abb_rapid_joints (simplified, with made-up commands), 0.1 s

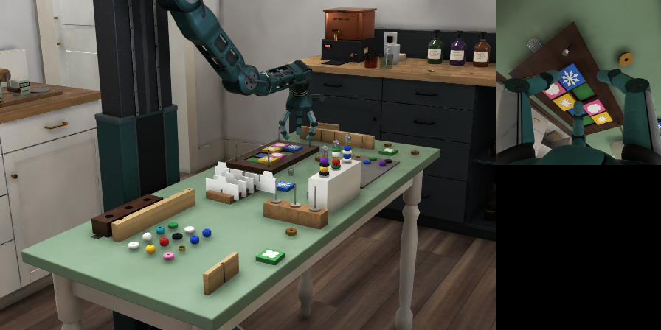R joints -83 34 61 28 -65 135, 106 538 76, -3 0 -100, 54 -84 -2, 68, tips 0 -42 152, 37 21 152, -37 21 152. Torso joints 768. Base. Camera 1330 -1225 644, -61 74 -30, 77 63 -2
MoveAbsJ [-82.9,33.8,61.0,28.3,-64.9,135.3], v10, fine, tool0;
g_MoveTo 67.9;
Set_thumb [0.0,-42.3,152.5];
Set_index [36.5,21.1,152.4];
Set_middle [-36.6,21.1,152.4];
Set_torso [767.7];
Set_base [0.0,0.0,0.0];

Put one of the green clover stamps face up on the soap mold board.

MoveAbsJ [-78.1,33.1,67.5,27.2,-69.9,138.3], v300, fine, tool0;
g_MoveTo 69.1;
Set_thumb [0.0,-42.7,152.5];
Set_index [37.1,21.7,152.4];
Set_middle [-37.6,21.0,152.4];
Set_base [-0.1,0.0,0.0];
